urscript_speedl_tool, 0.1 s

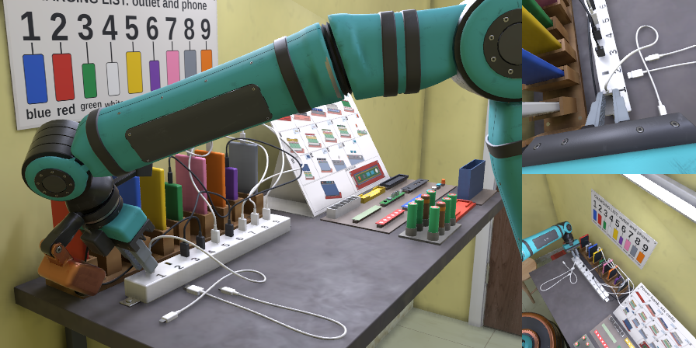R -184 334 807, 33 82 46, 81 0 -58, 15. Base. Camera 384, 0 23 97, 100 1 0

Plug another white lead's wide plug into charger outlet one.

speedl(in_tool([0.010, -0.001, -0.016, 0.00, 0.00, 0.00]), a=5)
rq_move(255)
set_base([0.000, 0.000, 0.00])
